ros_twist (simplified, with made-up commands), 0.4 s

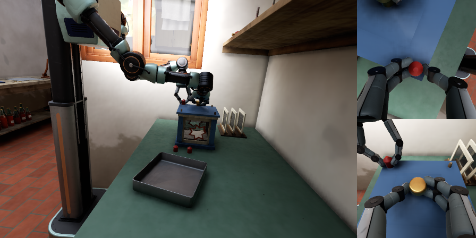R 593 39 239, -1 83 -55, 100 1 0, 20, tips 0 -18 144, 12 20 146, -12 18 145. L 512 138 219, 9 -33 -94, -96 -27 0, 14, tips 0 16 144, 12 -15 145, -12 -14 145. Base. Camera 484 -992 437, 1 96 -28, 100 2 7

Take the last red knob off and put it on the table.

right_twist: {linear: {x: 0.000, y: 0.000, z: 0.000}, angular: {x: 0.00, y: 0.00, z: 0.00}}
right_gripper: {position: 0.005}
right_thumb: {thumb_x: 0.000, thumb_y: 0.000, thumb_z: 0.000}
right_index: {index_x: 0.000, index_y: 0.000, index_z: 0.000}
right_middle: {middle_x: 0.000, middle_y: 0.000, middle_z: 0.000}
left_twist: {linear: {x: -0.001, y: 0.000, z: 0.049}, angular: {x: 0.00, y: 0.00, z: 0.00}}
left_gripper: {position: 0.000}
left_thumb: {thumb_x: 0.000, thumb_y: -0.015, thumb_z: -0.011}
left_index: {index_x: 0.000, index_y: 0.011, index_z: -0.006}
left_middle: {middle_x: 0.000, middle_y: 0.010, middle_z: -0.005}
cmd_vel: {linear: {x: 0.000, y: 0.000}, angular: {z: 0.000}}
